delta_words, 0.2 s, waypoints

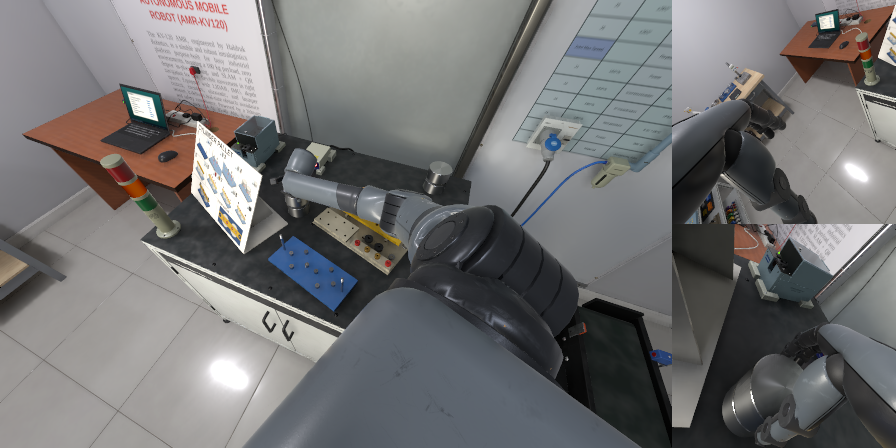R -149 645 679, 0 100 2, -36 -2 93, 81, tips 16 -3 124, 28 93 125, 6 95 124, -13 42 57. L -544 121 -104, 0 100 0, 73 0 -68, 96, tips 17 13 122, 29 -106 123, 6 -107 125, -18 -107 121. Base. Head -47 51. Camera 755, 0 78 63, 100 0 0

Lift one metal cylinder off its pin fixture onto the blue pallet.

R left 1 up 8 near 1 tipaway 0 close 15t502530501i499484500m500485499r500500499 L right 1 near 2 tipaway 0 B500500500 E500500
